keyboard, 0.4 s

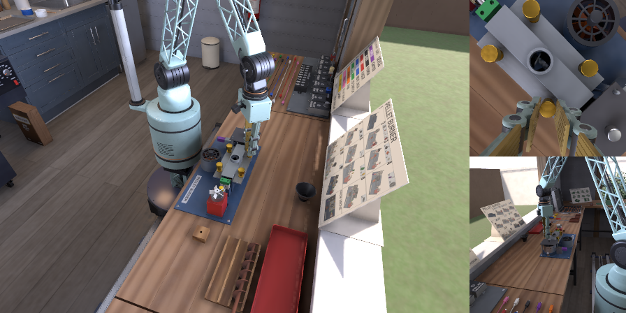R 87 713 856, 1 100 0, -32 1 95, 24. Base. Camera 823, 2 66 75, 100 -3 0

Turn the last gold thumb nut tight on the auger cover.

> z12
